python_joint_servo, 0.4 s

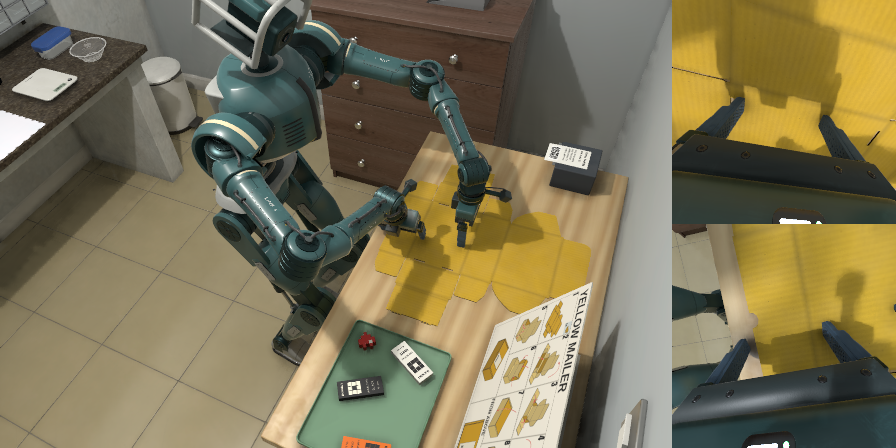R joints 79 33 -104 108 78 -51 -15, 396 -22 18, 3 39 -92, 100 3 5, 102. L joints 82 9 -102 60 88 -75 53, 553 51 16, 2 2 -100, 2 -100 -2, 104. Torso joints 375. Base. Camera 727 -926 1153, -34 57 -75, 90 43 -8
right.servo_j([1.386, 0.572, -1.820, 1.889, 1.362, -0.899, -0.262])
right.gripper.move(0.102)
left.servo_j([1.429, 0.165, -1.779, 1.046, 1.541, -1.306, 0.923])
left.gripper.move(0.104)
torso.move(0.375)
base.move(0.000, 0.000, 0.000)

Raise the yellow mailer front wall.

right.servo_j([1.400, 0.560, -1.832, 1.849, 1.375, -0.880, -0.286])
right.gripper.move(0.101)
left.servo_j([1.420, 0.137, -1.824, 1.016, 1.555, -1.305, 0.919])
left.gripper.move(0.105)
torso.move(0.374)
